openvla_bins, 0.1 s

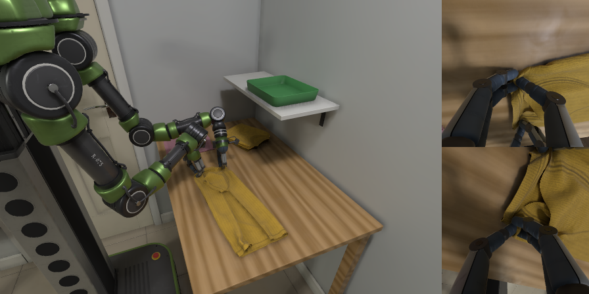R -107 119 1064, 20 83 52, 77 20 -61, 0, tips 0 -4 144, 12 3 146, -12 8 146. L 10 88 1112, 6 89 45, 19 43 -88, 0, tips 0 9 143, 12 -4 147, -12 -2 145. Base. Camera 1457, -3 -85 -52

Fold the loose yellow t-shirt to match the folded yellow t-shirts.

129 125 123 130 130 128 0 128 128 128 128 128 128 128 128 128 129 125 123 129 128 127 0 128 128 128 128 128 128 128 128 128 128 128 128
